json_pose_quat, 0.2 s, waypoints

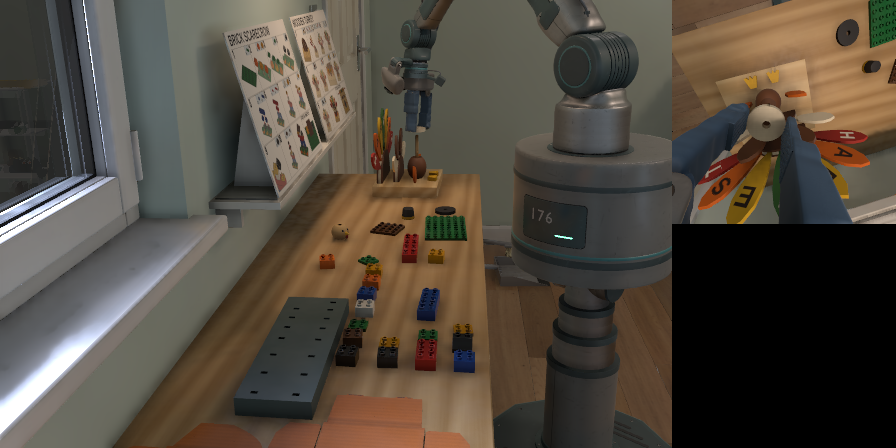R -57 -583 180, 12 1 -99, 99 9 12, 44. Base. Camera 1433 776 569, -63 -71 -31, -74 67 -4
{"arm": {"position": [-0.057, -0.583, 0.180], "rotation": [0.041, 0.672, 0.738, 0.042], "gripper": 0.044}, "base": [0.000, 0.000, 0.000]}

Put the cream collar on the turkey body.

{"arm": {"position": [-0.056, -0.584, 0.174], "rotation": [0.038, 0.672, 0.738, 0.047], "gripper": 0.041}}
